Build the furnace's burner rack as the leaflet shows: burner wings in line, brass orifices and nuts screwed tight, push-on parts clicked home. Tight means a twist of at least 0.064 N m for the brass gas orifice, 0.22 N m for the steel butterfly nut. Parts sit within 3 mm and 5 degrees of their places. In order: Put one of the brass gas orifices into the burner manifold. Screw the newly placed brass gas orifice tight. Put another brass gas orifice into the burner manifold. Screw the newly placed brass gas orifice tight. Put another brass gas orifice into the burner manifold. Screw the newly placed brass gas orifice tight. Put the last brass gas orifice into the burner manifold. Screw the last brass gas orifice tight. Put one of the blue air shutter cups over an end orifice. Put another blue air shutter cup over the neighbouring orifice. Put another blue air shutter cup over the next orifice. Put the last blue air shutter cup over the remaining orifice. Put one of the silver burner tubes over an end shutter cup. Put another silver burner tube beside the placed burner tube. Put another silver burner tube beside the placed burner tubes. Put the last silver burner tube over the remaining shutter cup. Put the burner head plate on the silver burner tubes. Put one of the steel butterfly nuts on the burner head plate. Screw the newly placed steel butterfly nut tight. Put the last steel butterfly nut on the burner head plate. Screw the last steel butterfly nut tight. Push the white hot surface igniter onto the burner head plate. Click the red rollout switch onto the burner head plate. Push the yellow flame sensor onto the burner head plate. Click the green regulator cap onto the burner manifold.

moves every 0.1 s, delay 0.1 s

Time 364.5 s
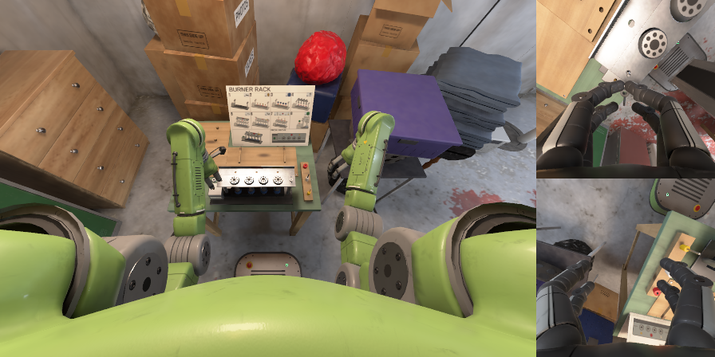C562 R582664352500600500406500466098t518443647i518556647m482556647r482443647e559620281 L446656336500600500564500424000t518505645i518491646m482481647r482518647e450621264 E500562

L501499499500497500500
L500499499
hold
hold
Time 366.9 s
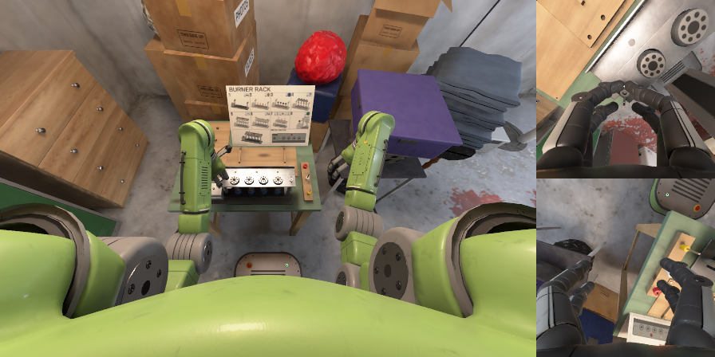C562 R582664352500600500406500466098t518443647i518556647m482556647r482443647e559620281 L451660339500600500568500426000t518505645i518491646m482481647r482518647e451623266 E500562

L500499499
hold
hold
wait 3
L499499499500503500500
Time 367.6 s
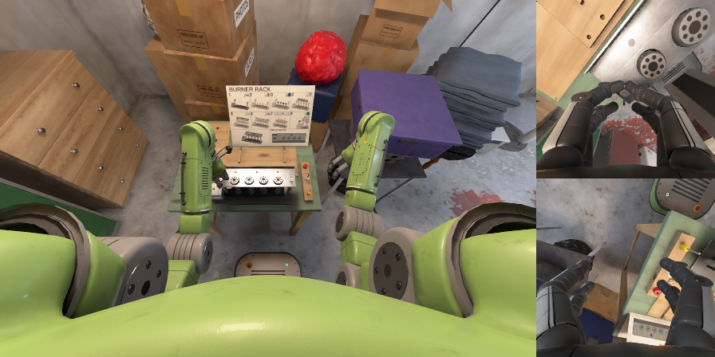C562 R582664352500600500406500466098t518443647i518556647m482556647r482443647e559620281 L451660339500600500568500426000t518505645i518491646m482481647r482518647e451623266 E500562

L498499499500523500500
L498499499501545500500
L498499500501556500500
L499499500500558500500
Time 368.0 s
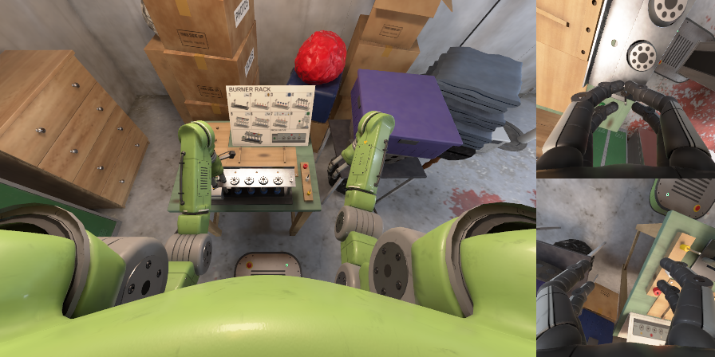C562 R582664352500600500406500466098t518443647i518556647m482556647r482443647e559620281 L451660339500600501518501402000t519505645i518491646m482481647r482518647e451621265 E500562

L499499500500557500500
L500499501500557500500
L500499501500557500500
L501499501500557500500
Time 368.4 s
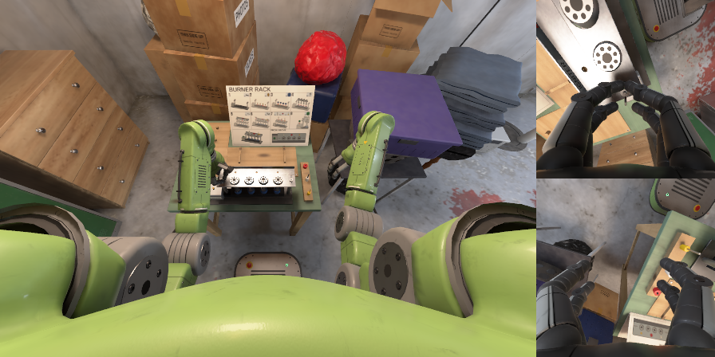C562 R582664352500600500406500466098t518443647i518556647m482556647r482443647e559620281 L451660340500600500437500423000t519505645i518491646m482481647r482518647e450616265 E500562

L501499500500557500500
L501499500500557500500e500496502
L501499500500557500500e500501502
L502499500501557500500e500501502
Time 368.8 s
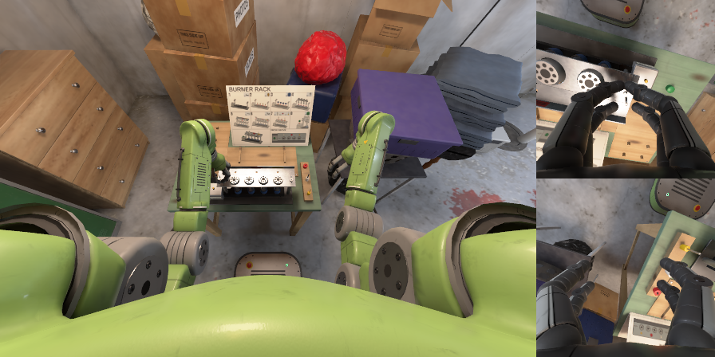C562 R582664352500600500406500466098t518443647i518556647m482556647r482443647e559620281 L451660341500600500400500499000t519505645i518491646m482481647r482518647e451614265 E500562

L502499499501557500500e500499501
L501499499500557500500e500499501
L501499499500557500500e500501501
L501499498501558500500e500501500
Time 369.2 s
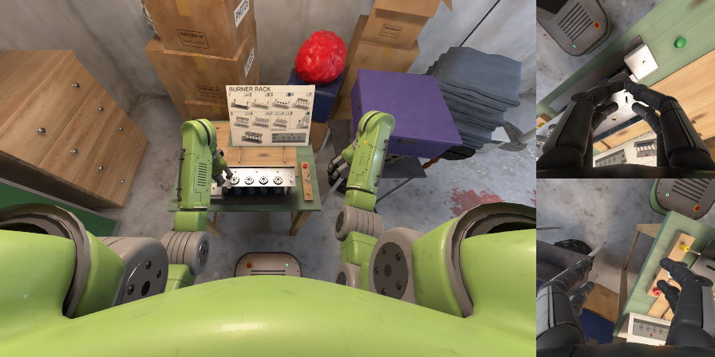C562 R582664353500600500406500466098t518443647i518556647m482556647r482443647e559620281 L452660341501600500434500575000t519505645i518491646m482481647r482518647e451614265 E500562

L501499497501557501500e500499499
L501499497500557501500e500499499
L501499497500557500500e500501500
L501499497500557500500e500501499
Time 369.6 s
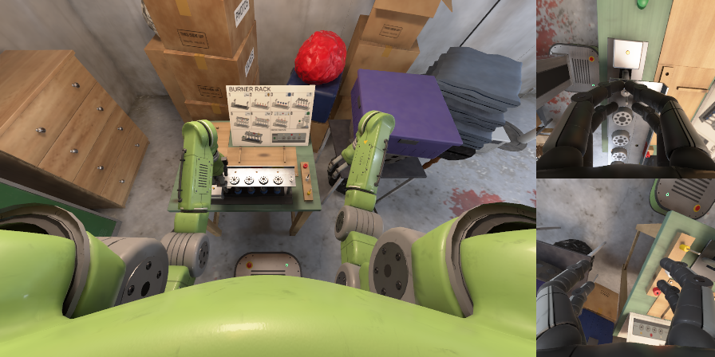C562 R582664353500600500406500466098t518443647i518556647m482556647r482443647e559620281 L453660340500600500514500599000t519505645i518491646m482481647r482518647e451614264 E500562

L500499497500558500500e500501499
L500498497500557500500e500500499
L500498497501557500500e500500498
L499499497501557500500e500501499
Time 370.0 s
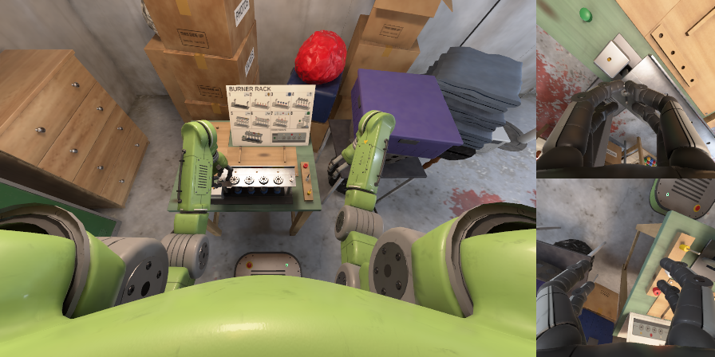C562 R582664352500600500406500466098t518443647i518556647m482556647r482443647e559620281 L453659339500600500585500553000t519505645i518491646m482481647r482518647e451614263 E500562

L499499497500557500500
L499499498500553500500
L499498498500534500500
L500498498
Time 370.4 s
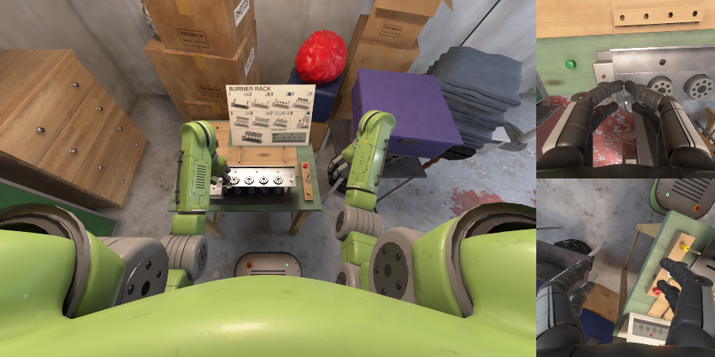C562 R582664352500600500406500465098t518443647i518556647m482556647r482443647e559620281 L452659338500600500599500484000t519505645i518491646m482481647r482518647e451612262 E500562

hold
hold
Lt500499500i500504498
Lt500499500i500502500
L500497499t500499500i500501500m500501500r500499500
